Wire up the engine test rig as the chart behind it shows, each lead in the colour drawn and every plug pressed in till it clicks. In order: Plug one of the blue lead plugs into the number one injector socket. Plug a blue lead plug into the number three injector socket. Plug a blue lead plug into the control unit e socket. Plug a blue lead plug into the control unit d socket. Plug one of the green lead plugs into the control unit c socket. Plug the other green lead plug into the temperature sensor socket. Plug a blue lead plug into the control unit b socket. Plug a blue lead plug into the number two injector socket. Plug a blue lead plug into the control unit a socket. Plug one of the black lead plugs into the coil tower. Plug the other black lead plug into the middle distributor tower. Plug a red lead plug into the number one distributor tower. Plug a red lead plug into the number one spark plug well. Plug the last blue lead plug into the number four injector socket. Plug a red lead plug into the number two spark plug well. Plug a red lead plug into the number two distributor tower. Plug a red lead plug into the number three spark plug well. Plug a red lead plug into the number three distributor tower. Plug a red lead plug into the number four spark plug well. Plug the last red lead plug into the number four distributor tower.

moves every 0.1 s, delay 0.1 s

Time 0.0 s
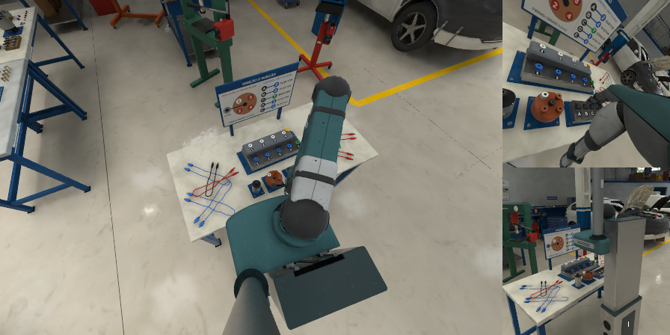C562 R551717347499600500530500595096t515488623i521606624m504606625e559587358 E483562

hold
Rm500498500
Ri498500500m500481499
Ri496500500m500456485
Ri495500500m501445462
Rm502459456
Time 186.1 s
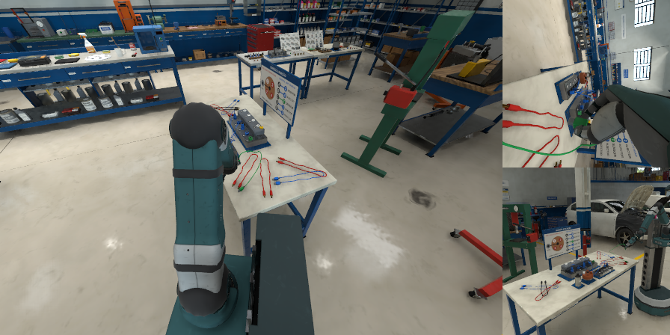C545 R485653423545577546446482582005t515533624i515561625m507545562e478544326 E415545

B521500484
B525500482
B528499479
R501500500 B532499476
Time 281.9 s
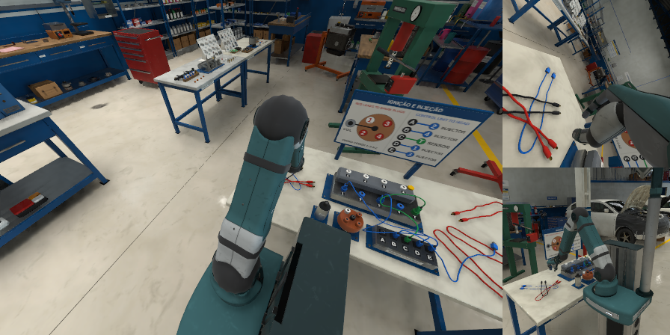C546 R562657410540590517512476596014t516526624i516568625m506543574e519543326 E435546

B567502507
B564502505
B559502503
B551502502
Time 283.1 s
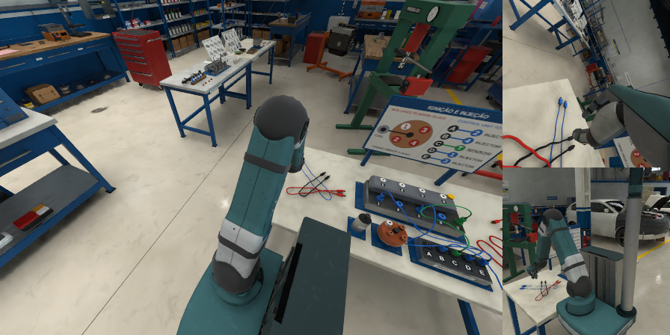C546 R563657410541590517512476596014t516526624i516568625m506543574e517543327 E435546

R501500499 B500502433
B500502426
B500502423
B500502423
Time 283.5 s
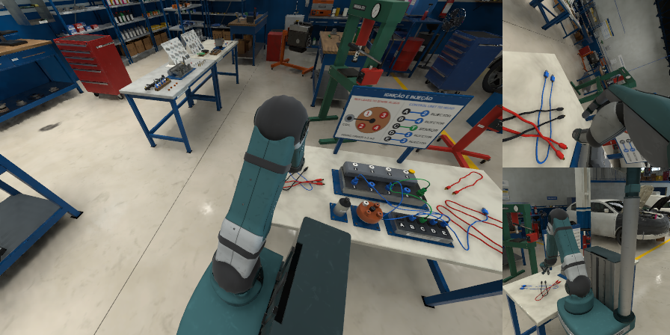C546 R563657409541590517512476596014t516526624i516568625m506543574e517543327 E435546

B500502428
B500502437
B501502448
B501502461
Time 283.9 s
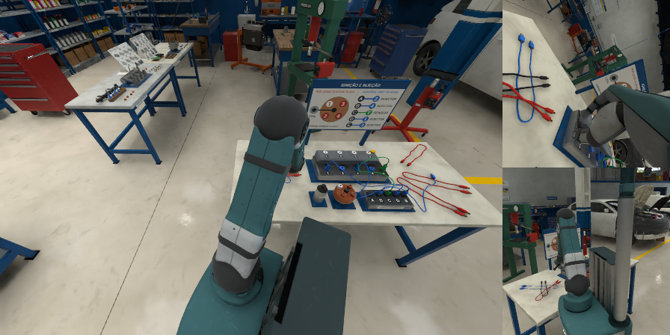C546 R563657409541590517512476596014t516526624i516568625m506543574e517543327 E435546

B501502475
R500500500
R499500501
hold
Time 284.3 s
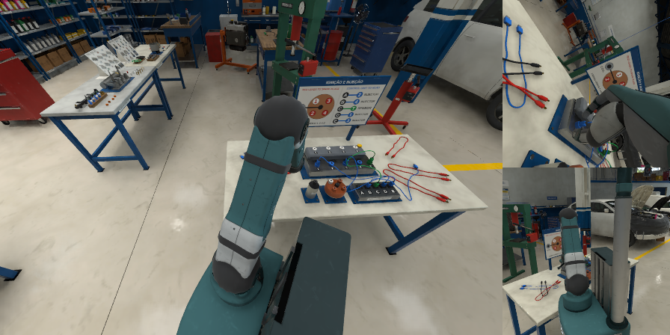C546 R563657410541590517512476596014t516526624i516568625m506543574e517543327 E435546

hold
hold
R485509516504503509500 B500500500
R469517532509506518500
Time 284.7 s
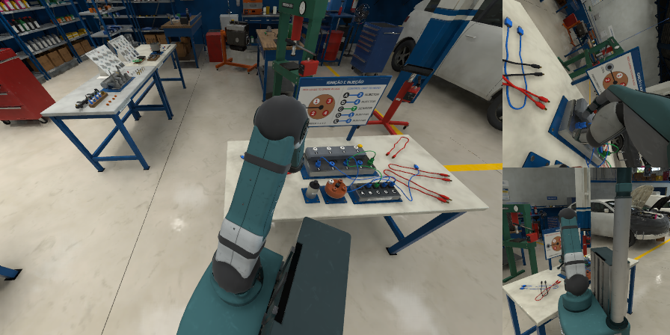C546 R560658412537591519514475596014t516526624i516568625m506543574e516544329 E435546

R461523540510508522500
R460523540510509523500
R460522540510509523500
R459522540509509523500
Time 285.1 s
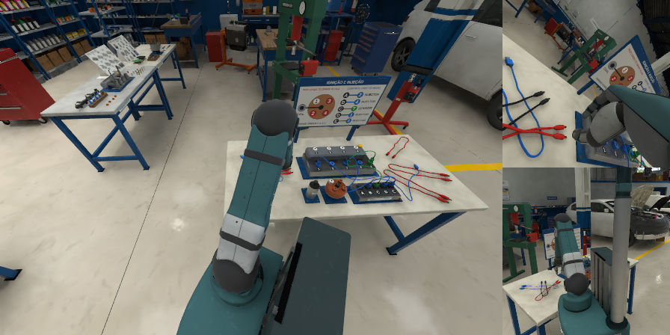C546 R546666426514595527532470590014t516526624i516568625m506543574e515550338 E435546

R459523540508509523500
R460523540507509523500
R460523540507510524500
R460524540506510524500
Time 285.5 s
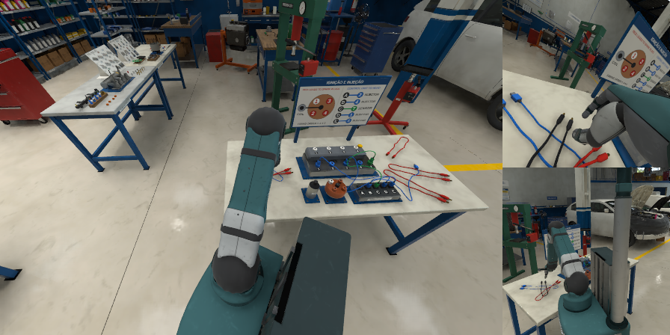C546 R527677445484591538555476580014t516526624i516568625m506543574e511564352 E435546

R460523539506510523500
R462523537505510523500
R467519532504508520500
R473516527503507516500
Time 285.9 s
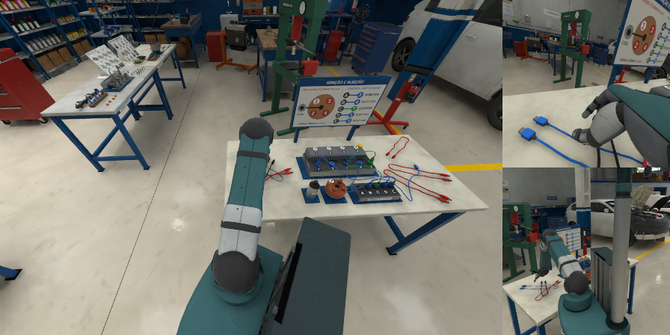C546 R512686460462580547570492571014t516526624i516568625m506543574e506577362 E435546

R480512520502505512500
R485509514502504509500
R492504508501502505500
R497501503501501502500
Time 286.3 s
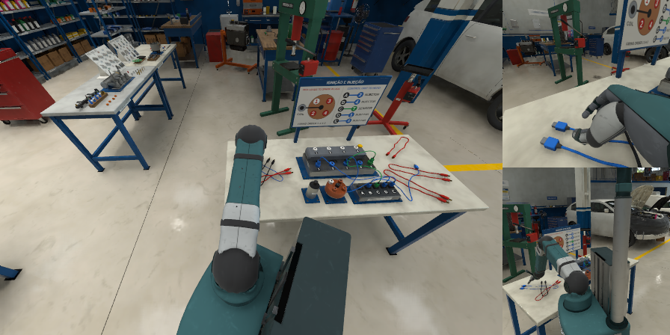C546 R505689467455573551575500566014t516526624i516568625m506543574e503584365 E435546

R500500500
R500500499500500500500
R499501502
R492505515498497498500
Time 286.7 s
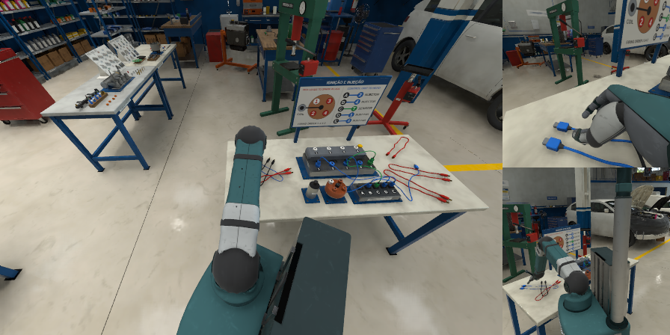C546 R505689467455573551575500566014t516526624i516568625m506543574e503584365 E435546

R484511527497495497500
R483515528497495497500
R487516521498496498500
R493515511
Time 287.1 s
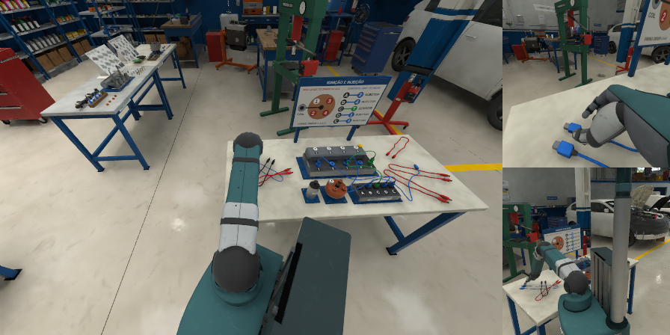C546 R499695477454576545571500571014t516526624i516568625m506543574e500595368 E435546

R497513505
R499512502
R499509501
R500506500
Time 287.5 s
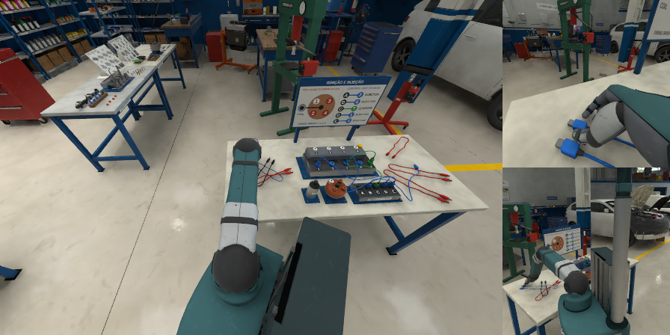C546 R498699479454577545570500571014t516526624i516568625m506543574e500599370 E435546

hold
Rt499499500
hold
Rt498505500i499496500
Rt499505500
R500501499i500496500
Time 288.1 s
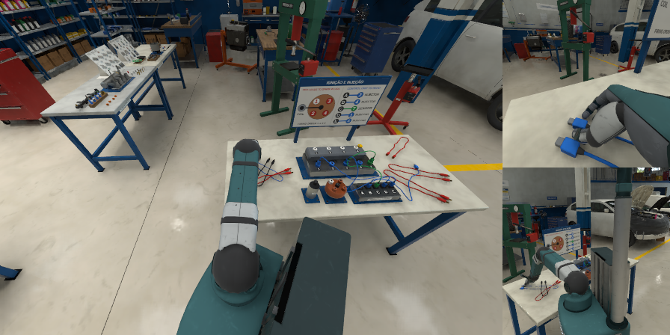C546 R498700479454576545570500571013t516527625i515566625m506543574e500600370 E435546

Rt499505500i500495500
Rt499504500
R500501500t499505500i500495500
Rt499502499i500498499
Rt500505498i501494498m500500499
